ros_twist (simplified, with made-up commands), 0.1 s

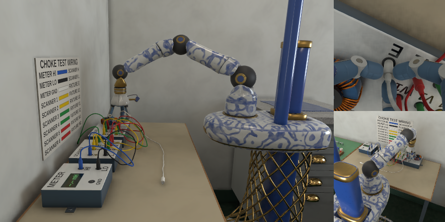R 629 -101 878, 0 -1 -100, 7 100 -1, 13, tips 0 -17 132, 12 7 132, -12 7 132. Base. Camera 443 1138 1210, -4 -98 -21, -100 3 3

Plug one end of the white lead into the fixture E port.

twist: {linear: {x: 0.001, y: 0.000, z: 0.112}, angular: {x: 0.00, y: 0.00, z: 0.00}}
gripper: {position: 0.039}
thumb: {thumb_x: 0.000, thumb_y: -0.017, thumb_z: 0.003}
index: {index_x: 0.018, index_y: 0.012, index_z: -0.004}
middle: {middle_x: -0.022, middle_y: 0.008, middle_z: -0.002}
cmd_vel: {linear: {x: 0.000, y: 0.000}, angular: {z: 0.00}}
